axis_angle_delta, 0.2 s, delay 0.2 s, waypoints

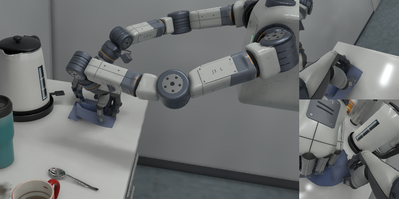R 569 16 27, 0 1 -100, 85 53 1, 32, tips 15 24 124, 21 70 126, 4 71 125, -12 71 122, -27 73 109. L 486 111 25, 1 0 -100, 53 85 1, 32, tips 15 -23 124, 21 -70 125, 4 -71 125, -12 -71 122, -27 -73 109. Camera 310 1036 628, 5 -87 -49, -99 -12 11

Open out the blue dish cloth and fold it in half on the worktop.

right position: -0.1 0.0 -1.1; gripper: 3.2; thumb: 0.0 0.0 0.0; index: 0.0 0.0 0.0; middle: 0.0 0.0 0.0; ring: 0.0 0.0 0.0; little: 0.0 0.0 0.0
left position: 0.0 0.0 -1.2; rotation: -0.15 0.06 0.99 0.9; gripper: 3.0; thumb: 0.0 -0.3 0.0; index: 0.0 0.1 0.0; middle: 0.0 0.0 0.0; ring: 0.0 0.5 0.0; little: 0.0 0.5 0.0
